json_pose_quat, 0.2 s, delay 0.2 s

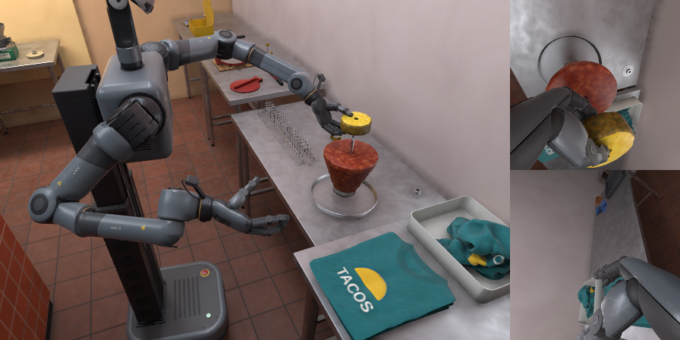R 360 -426 1200, 92 39 8, 38 -82 -42, 96, tips 17 -13 122, 29 106 123, 6 107 125, -18 107 121. L 732 -18 1143, 67 -75 3, -4 0 100, 33, tips 17 -22 123, 26 -71 125, 6 -71 124, -15 -72 121. Base. Camera 225 -1040 1775, 13 78 -61, 98 -18 -2
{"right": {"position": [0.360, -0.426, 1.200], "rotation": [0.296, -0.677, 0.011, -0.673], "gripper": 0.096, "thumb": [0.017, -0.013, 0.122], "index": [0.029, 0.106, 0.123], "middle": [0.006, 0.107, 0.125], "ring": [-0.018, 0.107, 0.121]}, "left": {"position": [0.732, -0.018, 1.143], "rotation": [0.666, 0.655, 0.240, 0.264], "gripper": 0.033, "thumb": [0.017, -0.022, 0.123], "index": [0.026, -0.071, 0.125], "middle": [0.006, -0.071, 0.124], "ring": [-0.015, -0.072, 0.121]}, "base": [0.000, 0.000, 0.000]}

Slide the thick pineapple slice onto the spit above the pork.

{"right": {"position": [0.359, -0.426, 1.200]}, "left": {"position": [0.730, -0.021, 1.113], "rotation": [0.667, 0.654, 0.248, 0.256], "gripper": 0.018, "thumb": [0.019, -0.039, 0.119], "index": [0.025, -0.061, 0.123], "middle": [0.006, -0.065, 0.123], "ring": [-0.015, -0.069, 0.120]}}
